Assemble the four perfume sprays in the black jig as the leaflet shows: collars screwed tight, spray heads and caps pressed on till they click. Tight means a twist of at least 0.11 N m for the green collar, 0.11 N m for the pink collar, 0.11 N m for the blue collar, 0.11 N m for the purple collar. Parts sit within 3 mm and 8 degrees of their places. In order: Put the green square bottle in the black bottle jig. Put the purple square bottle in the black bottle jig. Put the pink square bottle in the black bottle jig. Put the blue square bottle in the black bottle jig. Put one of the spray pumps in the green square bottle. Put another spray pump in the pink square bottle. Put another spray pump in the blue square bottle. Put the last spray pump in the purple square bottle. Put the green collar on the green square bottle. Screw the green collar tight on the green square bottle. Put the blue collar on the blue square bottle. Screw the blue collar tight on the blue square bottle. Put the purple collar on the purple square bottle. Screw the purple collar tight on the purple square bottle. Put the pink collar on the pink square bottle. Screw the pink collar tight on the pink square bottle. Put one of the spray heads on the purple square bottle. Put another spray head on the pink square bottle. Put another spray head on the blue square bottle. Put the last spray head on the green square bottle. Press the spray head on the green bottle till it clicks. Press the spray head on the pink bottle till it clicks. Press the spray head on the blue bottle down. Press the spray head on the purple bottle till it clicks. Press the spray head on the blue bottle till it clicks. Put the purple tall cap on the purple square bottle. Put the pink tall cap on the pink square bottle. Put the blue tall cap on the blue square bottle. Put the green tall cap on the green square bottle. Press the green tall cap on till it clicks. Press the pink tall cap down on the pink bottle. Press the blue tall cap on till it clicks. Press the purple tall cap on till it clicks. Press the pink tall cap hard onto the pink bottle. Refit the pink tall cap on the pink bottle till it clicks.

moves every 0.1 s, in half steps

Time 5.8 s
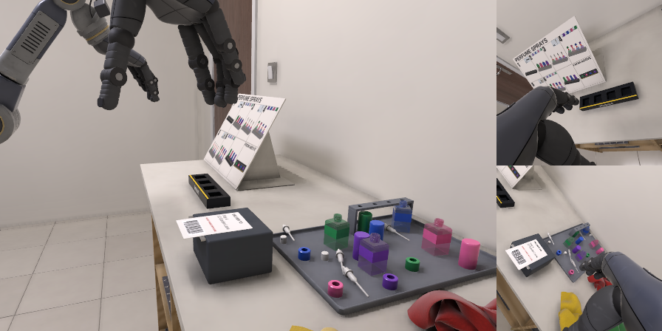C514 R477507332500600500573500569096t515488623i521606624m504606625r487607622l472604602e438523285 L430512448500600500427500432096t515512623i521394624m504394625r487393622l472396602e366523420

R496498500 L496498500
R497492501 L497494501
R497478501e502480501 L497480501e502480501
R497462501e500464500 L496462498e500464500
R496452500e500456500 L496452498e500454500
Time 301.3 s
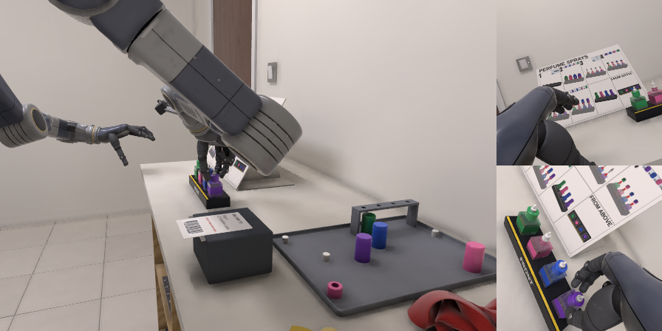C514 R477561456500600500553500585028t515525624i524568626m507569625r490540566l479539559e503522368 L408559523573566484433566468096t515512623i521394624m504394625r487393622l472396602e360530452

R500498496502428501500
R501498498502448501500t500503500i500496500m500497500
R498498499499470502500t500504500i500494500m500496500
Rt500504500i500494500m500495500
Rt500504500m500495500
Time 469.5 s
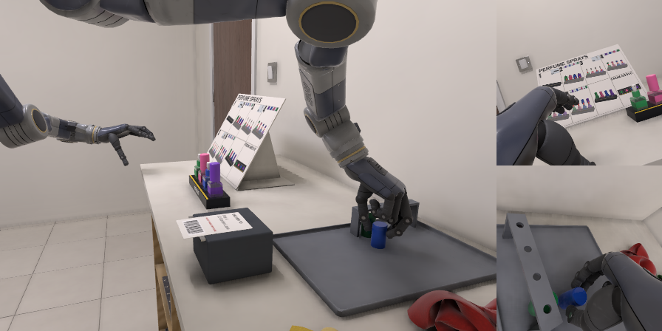C514 R561570396500600500585500448025t515527624i524566625m506568625r490540566l479539559e520479344 L408559523573566484433566468096t515512623i521394624m504394625r487393622l472396602e360531452

Rt503529490i498486496m499485495r500500497l500500497
Rt503532487i498485495m499486494
Rt503526490m499487495r500500497l501500497
Rt503526490i498484495m500486495r500500497
Rt503524491i498485495m500487495l501501498
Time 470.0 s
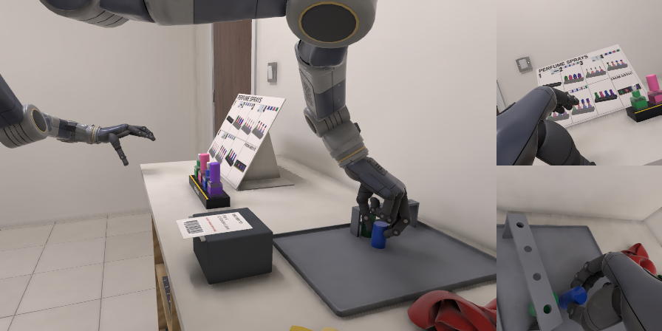C514 R561570396500600500585500448018t515532623i524565625m505564624r490540562l479539556e520479344 L408559523573566484433566468096t515512623i521394624m504394625r487393622l472396602e360531452

Rt502522492i498487496m500489496r500500497l500500498
Rt502520493i498489496m500490496l500500498
Rt502517495i498490497m500491497r500501497l500500498
Rt501516495i498491497m500492497l500501498
R498494499t501515495m500493497r500501498
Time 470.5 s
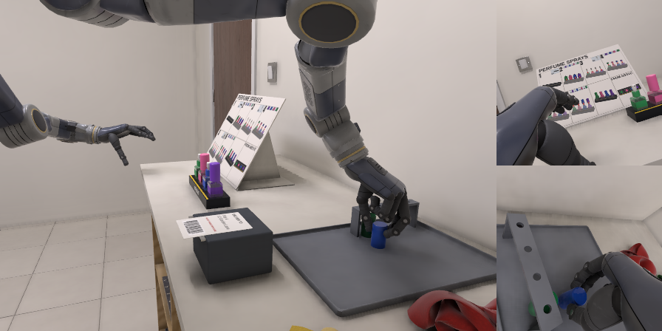C514 R561570396500600500585500448019t515530624i523564625m506564625r490541558l479540552e520479344 L408559523573566484433566468096t515512623i521394624m504394625r487393622l472396602e360531452

R498470499t501514496i499492498r500501498l500501499
R498440499l500501499
R494416503500498500500t502516495r499501499e500452487
R483406511500496500500r499501499e497440492
R455422535500490500500e501454507
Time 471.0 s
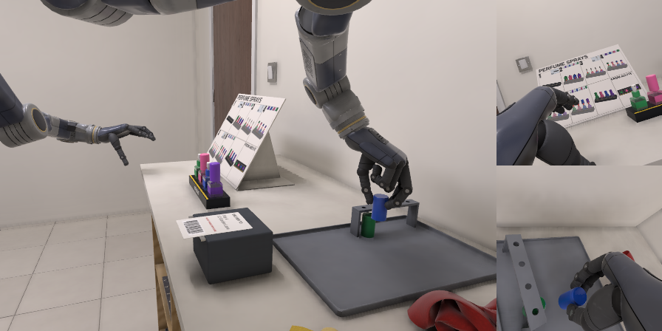C514 R560554397500600500586500449019t515530624i524564625m506564625r490542556l478541551e519469341 L408559523573566484433566468096t515512623i521394624m504394625r487393622l472396602e360530452

R426446558500482500500t502517495i498491497e505472525
R411464571500478500500r500501500e509484543
R407472573500476500500m499492497e510490550
R409476574500474500500t502518494i499491497e510494555
R410478572500472500500e508496563
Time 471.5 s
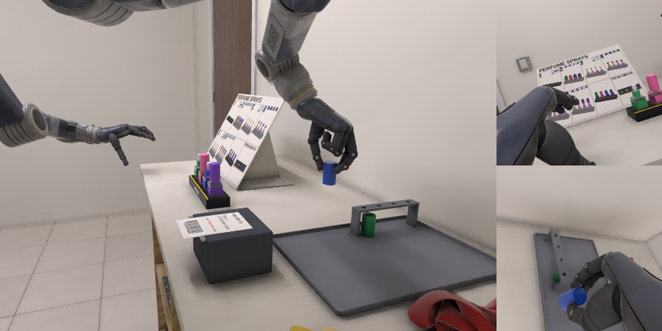C514 R538543416500600500595500468019t515530624i523564625m506564625r490543556l478541551e521464351 L408559523573566484433566467096t515512623i521394624m504394625r487393622l472396602e360530452

R407480573500470500500e506498571
R405484572499468502500e503500572
R407490573499468502500t502518494i498490497e499504579
R407492573500468500500e496506581
R406494575502468501500e487508588
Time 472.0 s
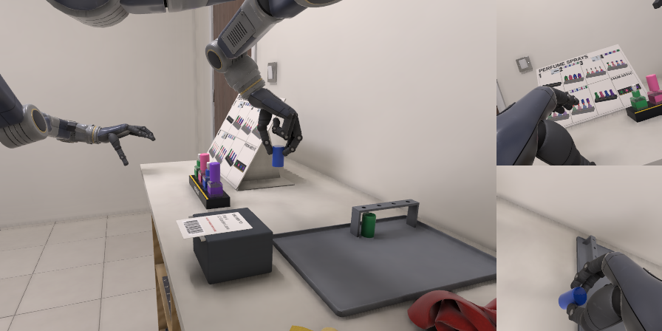C514 R515540434500600499600500494018t515530624i523564625m505564625r490543556l478541551e521464372 L408559523573566484433566468096t515512623i521394624m504394625r487393622l472396602e360531452

R407498573502468501500e482510590 Le499494506
R409498574500470500500e477512592
R409498574500472500500e470512591
R408500571500474500500e461512590
R412500569502478501500e455512585
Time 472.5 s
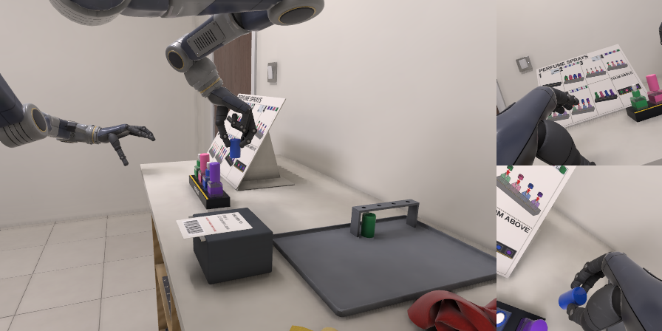C514 R488540456501600499597500524018t515530624i523564625m505564625r490543556l478541551e514467396 L408559523573566484433566468096t515512623i521394624m504394625r487393622l472396602e360530452

R423506561502482501500e457512572
R435512550502486501500
R455522535500490500500
R472528519500494500500
R487518507
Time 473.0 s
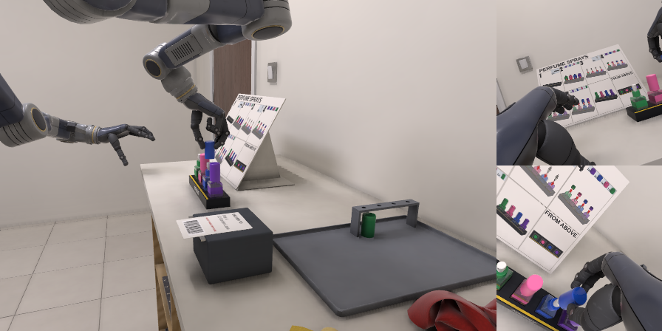C514 R473543469501600499594500535018t515530624i523564625m505564625r490543556l478541551e504472411 L408559523573566484433566468096t515512623i521394624m504394625r487393622l472396602e360530452

hold
R501500498502500501500
hold
hold
R502498496501500498500t501518494
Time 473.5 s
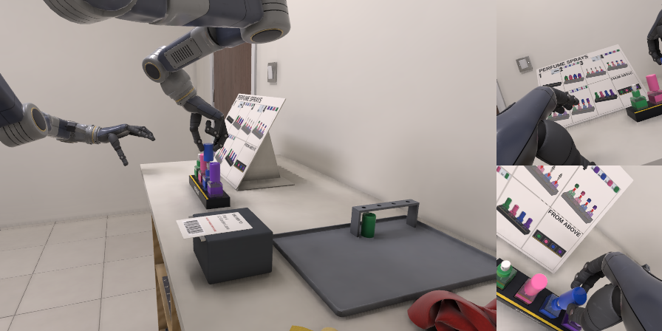C514 R472545469500600500593500536018t515530624i523564625m505564625r490543556l478541551e504472411 L408559523573566484433566468096t515512623i521394624m504394625r487393622l472396602e360530452

R504500497502500496500
R502502496
R499506497
R499512497
R499516497
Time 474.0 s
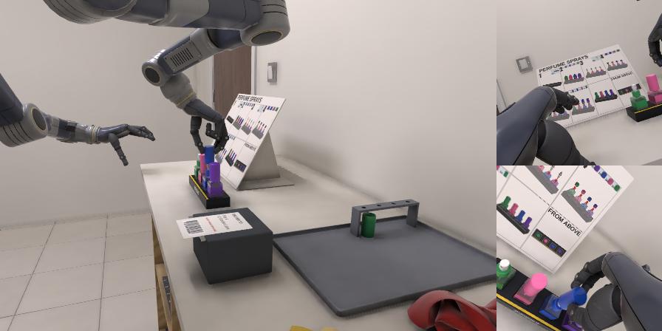C514 R472547469502600501593498536018t515530623i523564625m505564625r490543556l478541551e504473411 L408559523573566484433566468096t515512623i521394624m504394625r487393622l472396602e360530452

R499520497
R500520500e495506506
R501520498
R499516497
R499516497
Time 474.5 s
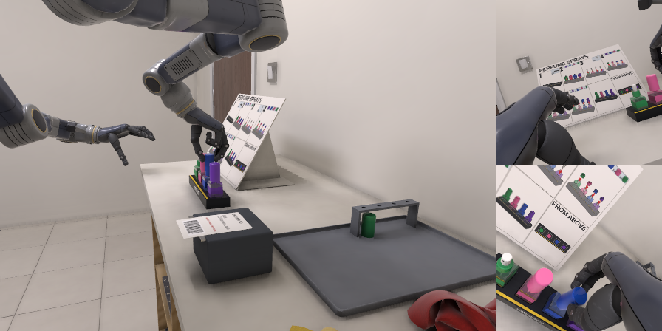C514 R472553469502600501593498536018t515530623i523564625m505564625r490543556l478541551e503476412 L408559523573566484433566467096t515512623i521394624m504394625r487393622l472396602e360530452

R499514497
R499510497
R501506498
hold
R499500497
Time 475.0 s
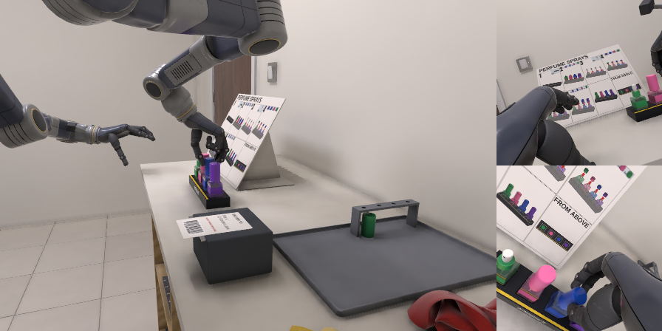C514 R472555469502600501593498536018t515530623i523564625m505564625r490543556l478541551e503477412 L408559523573566484433566468096t515512623i521394624m504394625r487393622l472396602e360530452

hold
hold
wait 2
R501500498
R502500496
hold
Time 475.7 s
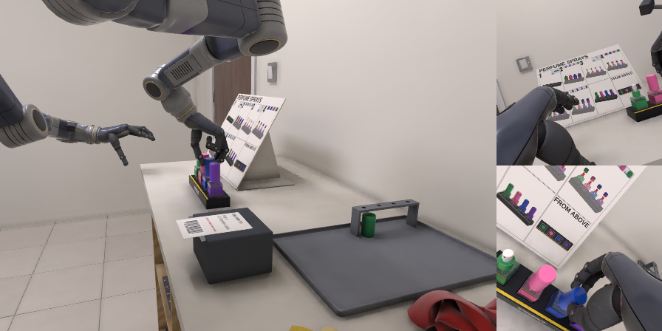C514 R472555469502600501593498536018t515530623i523564625m505564625r490543556l478541551e503478412 L408559523573566484433566468096t515512623i521394624m504394625r487393622l472396602e360530452

hold
hold
Rt500509498i499495499m500496499
Rt499500500i500499500m500499500
Rt500499500i500501500m500501500
Rt500498500i500503500m500503500
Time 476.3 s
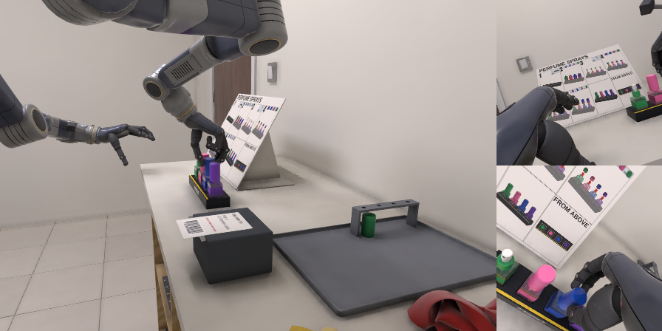C514 R473555469502600501593498536022t514528624i523565625m505565625r490543556l478541551e503478412 L408559523573566484433566468096t515512623i521394624m504394625r487393622l472396602e360530452

Rt500497500i500504500m500504500
Rt500492500i500508500m500508500r500499502l500499501
Rt501493500i500506500r500500504l501497503
Rm501505500r500499504l501498505
Rr500497504
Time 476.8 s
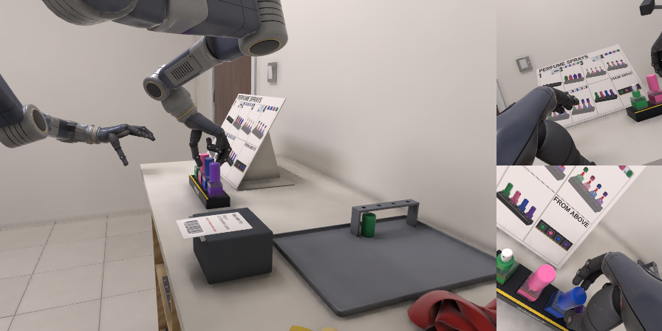C514 R473555469502600501593498536038t515521624i523573625m506574625r490542560l479539555e503478412 L408559523573566484433566468096t515512623i521394624m504394625r487393622l472396602e360530452

Rr500498504
Rr500499504l500500502
hold
R500484496502500501500t500498500i500502500m500502500r500500502l500500502
R503458495504498502500r500500502
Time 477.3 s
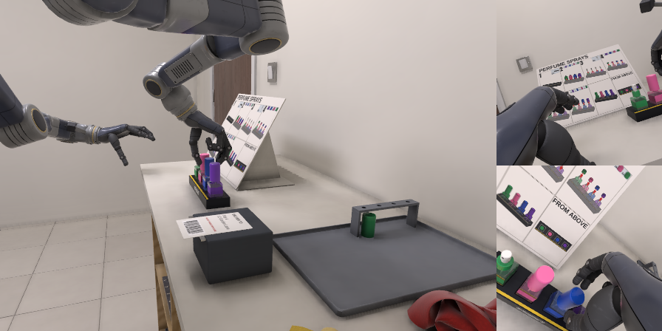C514 R473554469501600501593498536039t515520624i523574625m506574625r490540565l478539558e503477412 L408559523573566484433566467096t515512623i521394624m504394625r487393622l472396602e360530452

R527452478510496503500t500494500i500505500m500505500l501500502e535464460
R562470451515494506500e561468415
R588488431518492509500t500492500i500508500m500507500e573476374
R599494423521490511500m500506500e570480340
R600496422523490512500t500493500i500507500m500506500e552484319 Le499496506
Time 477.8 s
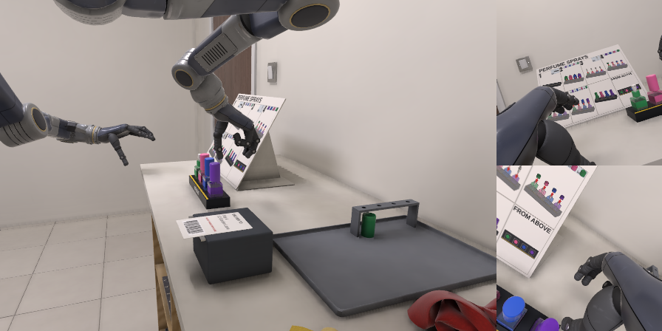C514 R492547455493598517591499542058t515511624i523583625m506584625r490540566l479539559e519469385 L408559523573566484433566468096t515512623i521394624m504394625r487393622l472396602e360530452

R598498421524488515500t500492500i500507500m500507500e527486306
R597498422526488516500m500506500e501484306
R599496423527488517500t500490500i500510500m500510500e475482315
R597498422526486518500t500495500i500505500m500505500e459470350
R598500425526488518500t500489500i500511500m500511500e458452399
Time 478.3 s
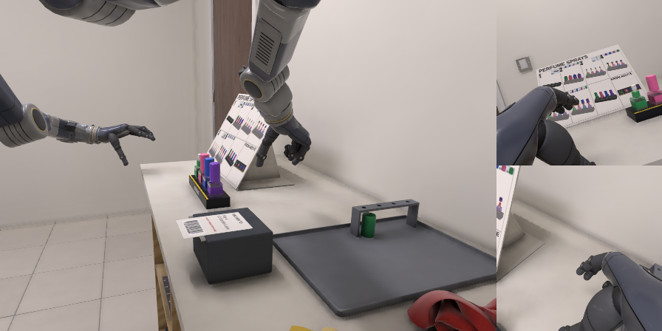C514 R516547437477591535585502552080t515499624i523594626m506594625r490540566l479539559e517464336 L408559523573566484433566468096t515512623i521394624m504394625r487393622l472396602e360530452

R599502428526488518500t500495500i500504500m500505500
R598502430526488518500t500491499i500509498m500510500
R598498430526488518500e499456524
R598496430526488520500e507502513
R595500426521488520500e509548491
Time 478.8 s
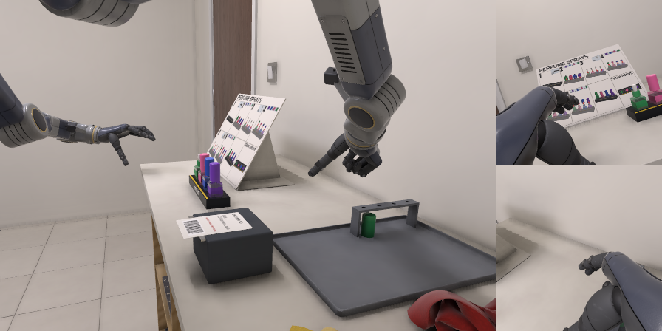C514 R546547416456573552578502563096t515488623i523606624m506606625r490540566l479539559e514453333 L408559523573566484433566468096t515512623i521394624m504394625r487393622l472396602e360530452

R591506426519490519500e509580482
R586512432517490516500e508598489
R572526445512492511500e510608503 Le499498502
R553542460509496509500e509610518
R530548477506498505500e503592524
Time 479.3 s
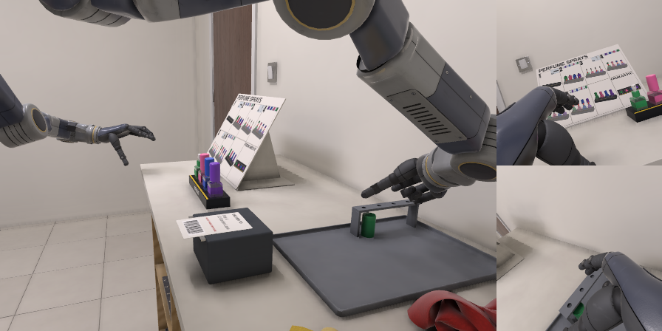C514 R565554402443560557573504569096t515488623i523606624m506606625r490540566l479539559e516478332 L408559523573567484433566468096t515512623i521394624m504394625r487393622l472396602e360530452

R513540489504498502500e498566521
R502520496
hold
hold
hold
R498498499
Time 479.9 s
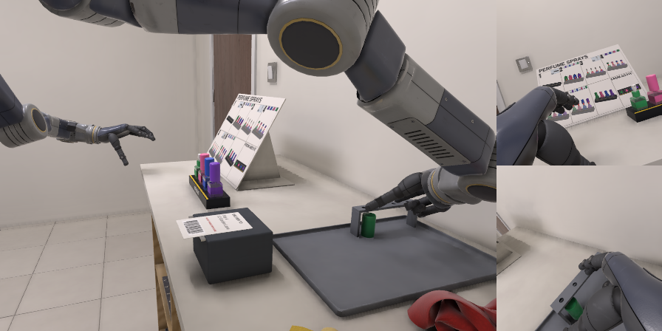C514 R566558401443559557572504569096t515488623i523606624m506606625r490540566l479539559e515487334 L408559523573566484433566468096t515512623i521394624m504394625r487393622l472396602e360530452

hold
R496496500
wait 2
R498498499
hold
Rm500498500
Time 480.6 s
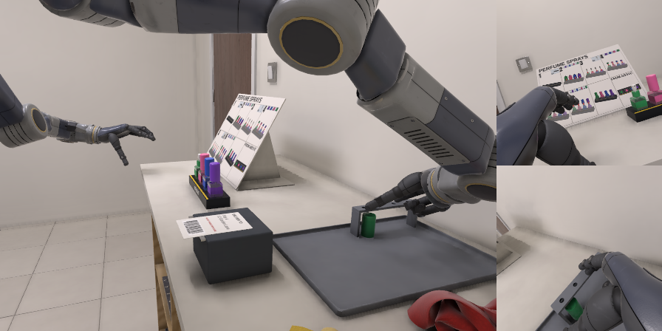C514 R565558401443559557572504569096t515488623i523606624m506606625r490540566l479539559e515487334 L408559523573566484433566468096t515512623i521394624m504394625r487393622l472396602e360530452

Ri497500500m499481498
Ri494500500m498453483
Ri493500500m499445459
Ri495499500m501462455
Rm501486469
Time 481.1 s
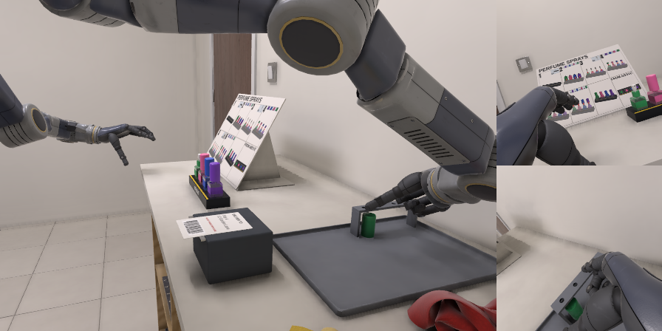C514 R565558401443559557572504569073t515488623i516606624m505546587r490540566l479539559e515487334 L408559523573566484433566468096t515512623i521394624m504394625r487393622l472396602e360530452

hold
Rm501499496
Rt501501500i500498500
Rt500509501i499490501m500500499
R496496503t500513501i499488501
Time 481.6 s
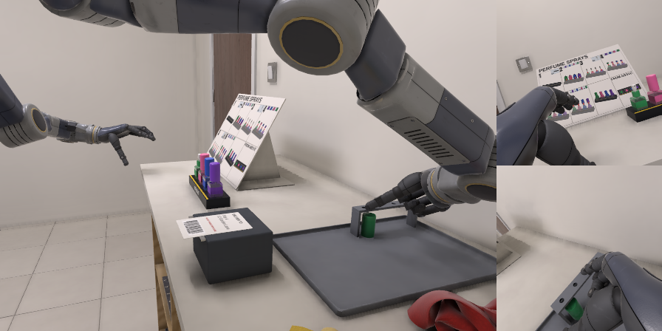C514 R565558401443559557572504569061t515494624i515597626m506543574r490540566l479539559e515487334 L408559523573566484433566468096t515512623i521394624m504394625r487393622l472396602e360530452

Rt500515501i500489500e496508495
R496498500t500512500i500489500
R496500498t500513500i500489500
R498500499t500513500i500489500
R498510499t500512500i500489500
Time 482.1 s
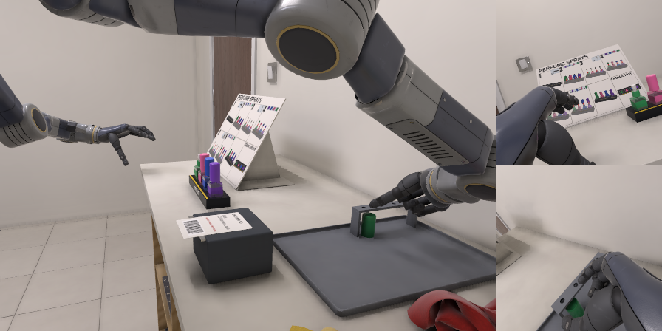C514 R565558402443559557572504569031t515515625i515579626m506544574r490540566l479539559e515488333 L408559523573566484433566468096t515512623i521394624m504394625r487393622l472396602e360530452

R496524498t500510500i500489500
R496530500t500503500i500494500
R497528501t500502500i500496500e496534516
R498518499i500497500e494528508
Rt500508498i501490498m500500499r500500498l500500499e496512503
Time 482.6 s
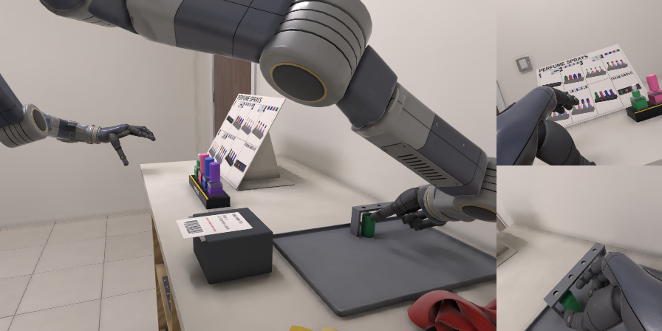C514 R565565402443559557572504569020t515522624i515570626m506543574r490540566l479539559e514495336 L408559523573567484433566468096t515512623i521394624m504394625r487393622l472396602e360530452

R496498498t500502500i500499500m500500501r500500499l500500501
Rm500500501r500500501l500500501
Rr500500501
R497510501i500502500
R494528503500502500500
